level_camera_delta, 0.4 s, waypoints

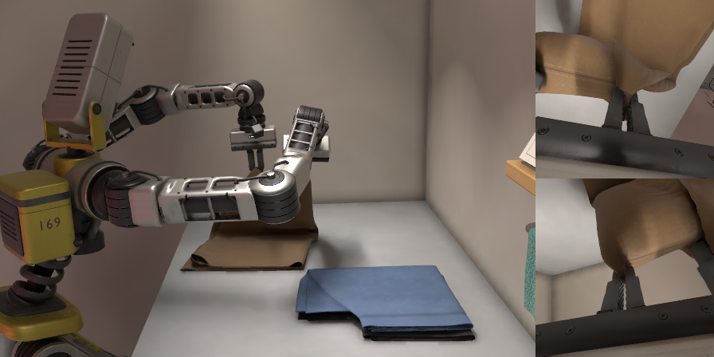R 75 386 1604, -4 71 71, -100 -5 0, 5. L -40 399 1616, 6 100 5, -100 6 6, 8. Base. Camera 1350, -1 24 97, 100 4 0

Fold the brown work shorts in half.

R491499537500493499499 L488500531500493500497 B497500462
